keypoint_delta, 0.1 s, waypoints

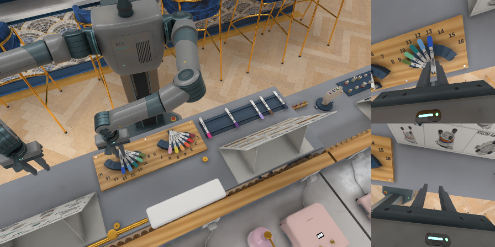R -583 954 379, 0 100 0, -92 0 -40, 38. L -288 1019 480, 0 100 0, -96 0 -27, 17. Base. Camera 1067, 1 85 53, 100 -1 0

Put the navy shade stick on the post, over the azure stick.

R501500500 L575475533500501501500500501 B500500500
